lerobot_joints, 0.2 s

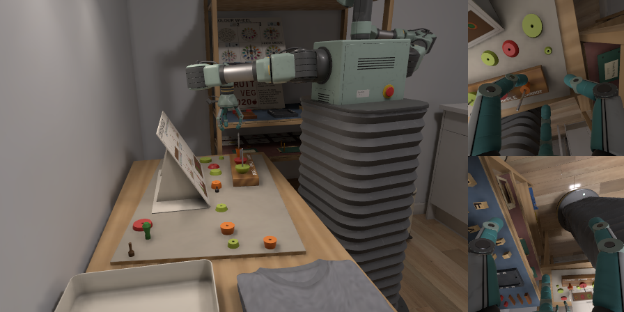R joints 110 59 -87 131 -111 121 82, 349 -261 1137, 0 0 -100, -64 77 0, 142, tips 0 -82 147, 71 41 147, -71 41 147. L joints 80 64 -83 109 -129 108 9, 447 357 977, 0 -1 -100, 100 -1 0, 68, tips 0 42 147, 36 -21 147, -37 -21 147. Torso joints 427. Base. Camera -979 800 1306, 91 -30 -30, -32 -95 -3
{"right_j1.pos": 109.8, "right_j2.pos": 59.4, "right_j3.pos": -87.3, "right_j4.pos": 131.1, "right_j5.pos": -111.2, "right_j6.pos": 121.2, "right_j7.pos": 81.8, "right_grip.pos": 100, "right_thumb_x.pos": 0.0, "right_thumb_y.pos": -81.8, "right_thumb_z.pos": 146.7, "right_index_x.pos": 70.7, "right_index_y.pos": 40.8, "right_index_z.pos": 146.7, "right_middle_x.pos": -70.7, "right_middle_y.pos": 40.8, "right_middle_z.pos": 146.7, "left_j1.pos": 79.6, "left_j2.pos": 64.1, "left_j3.pos": -83.1, "left_j4.pos": 108.9, "left_j5.pos": -129.2, "left_j6.pos": 107.9, "left_j7.pos": 9.2, "left_grip.pos": 48, "left_thumb_x.pos": 0.0, "left_thumb_y.pos": 41.6, "left_thumb_z.pos": 146.5, "left_index_x.pos": 35.9, "left_index_y.pos": -21.2, "left_index_z.pos": 146.9, "left_middle_x.pos": -36.5, "left_middle_y.pos": -21.0, "left_middle_z.pos": 146.7, "t1.pos": 427.4, "forward.pos": 0.0, "left.pos": 0.0, "turn_left.pos": 0.0}

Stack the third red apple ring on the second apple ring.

{"right_j1.pos": 109.8, "right_j2.pos": 59.4, "right_j3.pos": -87.3, "right_j4.pos": 131.1, "right_j5.pos": -111.2, "right_j6.pos": 121.3, "right_j7.pos": 81.8, "right_grip.pos": 100, "right_thumb_x.pos": 0.0, "right_thumb_y.pos": -81.8, "right_thumb_z.pos": 146.7, "right_index_x.pos": 70.7, "right_index_y.pos": 40.8, "right_index_z.pos": 146.8, "right_middle_x.pos": -70.7, "right_middle_y.pos": 40.8, "right_middle_z.pos": 146.8, "left_j1.pos": 79.9, "left_j2.pos": 68.7, "left_j3.pos": -84.1, "left_j4.pos": 100.5, "left_j5.pos": -127.8, "left_j6.pos": 105.3, "left_j7.pos": -3.4, "left_grip.pos": 48, "left_thumb_x.pos": 0.0, "left_thumb_y.pos": 41.7, "left_thumb_z.pos": 146.5, "left_index_x.pos": 36.0, "left_index_y.pos": -21.3, "left_index_z.pos": 146.8, "left_middle_x.pos": -36.7, "left_middle_y.pos": -21.0, "left_middle_z.pos": 146.6, "t1.pos": 427.4, "forward.pos": 0.1, "left.pos": 0.0, "turn_left.pos": 0.0}
